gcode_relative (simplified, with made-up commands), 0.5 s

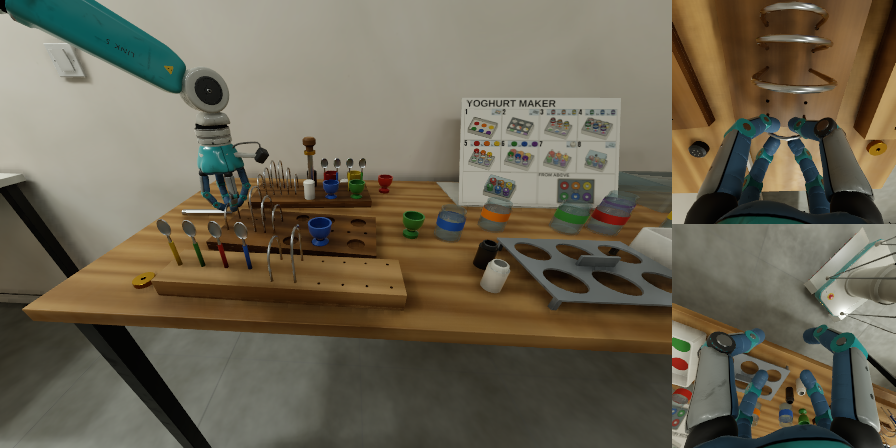R 388 -299 192, 1 1 -100, -2 100 1, 59, tips 0 -36 123, 36 0 123, 0 36 123, -36 0 123. L 485 434 69, -1 1 -100, -44 -90 0, 17, tips 0 16 123, 15 0 123, 0 -15 123, -15 0 123. Base. Head 24 30. Camera 159 37 283, 79 35 -50, 41 -91 0

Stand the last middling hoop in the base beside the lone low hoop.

T1 G91 G1 X0.0 Y0.0 Z0.0 A0.0 B0.0 C0.0 S59.5
T2 G91 G1 X-0.8 Y-1.8 Z25.8 A0.0 B0.0 C0.0 S23.5
T2 M100 (thumb) 0.0 3.6 0.6
T2 M100 (index) 4.5 0.0 0.1
T2 M100 (middle) 0.0 -3.5 0.2
T2 M100 (ring) -4.2 0.0 0.2
